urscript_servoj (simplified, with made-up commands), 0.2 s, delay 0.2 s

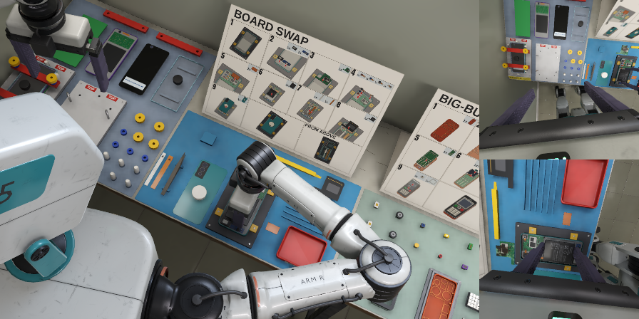R joints 89 71 -100 128 -97 82 -19, 346 -287 882, 0 0 -100, -97 24 0, 75. L joints 131 25 -103 88 127 -97 61, 428 105 1168, 0 0 -100, 0 -100 0, 128. Torso joints 367. Base. Camera -85 -278 2031, 43 2 -90, 20 -98 7
right: servoj([1.5617, 1.2323, -1.7507, 2.2316, -1.6888, 1.4262, -0.3242])
right: rq_move(105)
left: servoj([2.2910, 0.4439, -1.7989, 1.5427, 2.2109, -1.6933, 1.0638])
left: rq_move(0)
set_torso([0.367])
set_base([0.000, 0.000, 0.0000])

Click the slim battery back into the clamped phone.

right: servoj([1.5529, 1.2302, -1.7548, 2.2257, -1.6984, 1.4167, -0.3264])
right: rq_move(86)
